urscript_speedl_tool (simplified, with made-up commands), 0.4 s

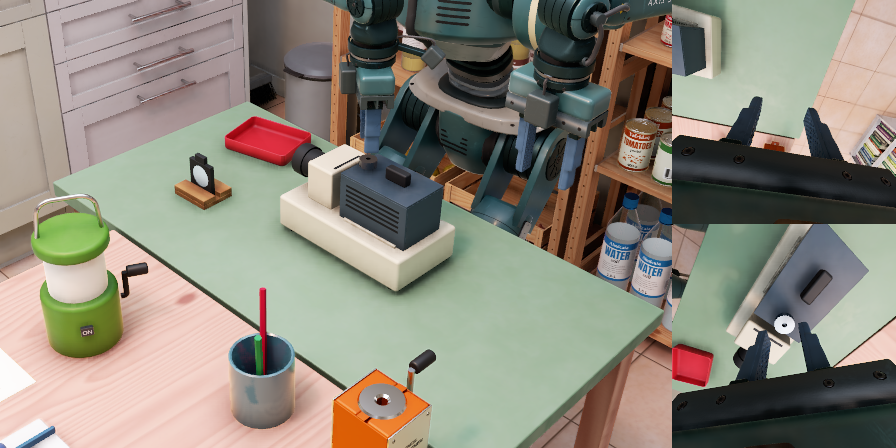R 66 667 1200, 1 100 0, 11 0 -99, 35. L 272 592 995, 0 100 0, 73 0 -68, 50. Base. Camera 854, 1 56 83, 100 -3 0

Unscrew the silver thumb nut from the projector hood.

right: speedl(in_tool([-0.003, 0.004, 0.065, 0.00, -0.03, 0.61]), a=5)
right: rq_move(175)
left: speedl(in_tool([0.000, 0.000, 0.000, 0.00, 0.00, 0.00]), a=5)
left: rq_move(138)
set_base([0.000, 0.000, 0.000])
